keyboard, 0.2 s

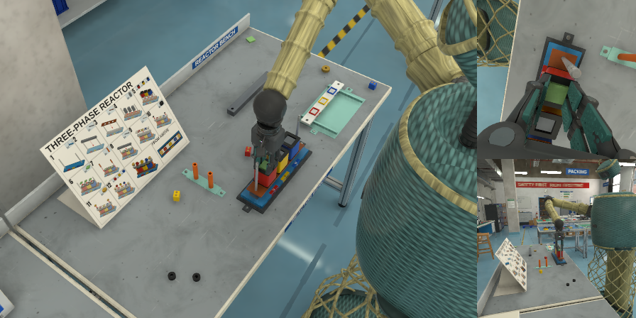R 85 1122 914, 0 100 0, -82 0 57, 30. Base. Camera 1253, 0 77 64, 100 0 0

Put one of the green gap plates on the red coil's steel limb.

> z13
